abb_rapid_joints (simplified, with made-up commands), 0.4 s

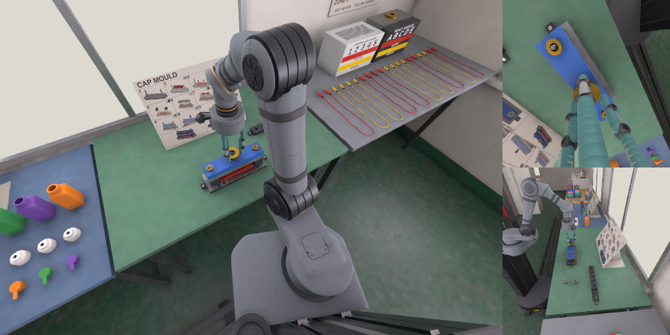R joints -14 -12 13 120 -14 55 71, 477 169 145, 0 1 -100, -87 -50 0, 50. Torso joints 722. Base. Head -8 57. Camera 9 160 743, 54 -7 -84, -13 -99 0
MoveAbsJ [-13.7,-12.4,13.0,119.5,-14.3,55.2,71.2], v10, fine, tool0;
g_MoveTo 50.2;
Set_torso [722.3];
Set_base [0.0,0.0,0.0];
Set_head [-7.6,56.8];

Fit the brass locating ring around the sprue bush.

MoveAbsJ [-13.7,-12.3,13.7,120.4,-13.7,53.2,71.7], v20, fine, tool0;
g_MoveTo 42.7;
